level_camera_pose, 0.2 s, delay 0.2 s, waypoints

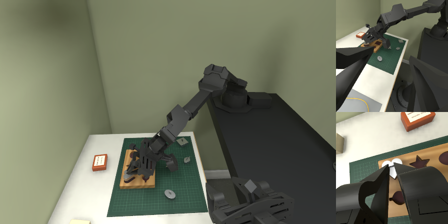R -130 524 456, -64 77 -3, -4 0 100, 9. L 116 347 262, -33 35 88, 94 11 32, 66. Camera 574, 0 53 85, 100 0 0
R467631364436577497496500600009 L529587316467535588594511532066

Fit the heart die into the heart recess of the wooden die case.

R467632364436577497496500600004
